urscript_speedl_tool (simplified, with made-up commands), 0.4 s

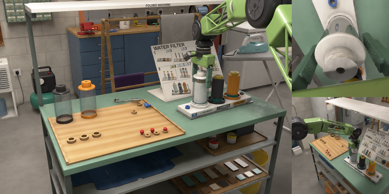R 253 449 1275, 0 100 0, -48 0 88, 85. Base. Camera 592, 0 38 93, 100 0 0

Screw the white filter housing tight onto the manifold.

speedl(in_tool([0.000, 0.000, 0.000, 0.00, 0.00, -0.01]), a=5)
rq_move(105)
set_base([0.000, 0.000, 0.000])
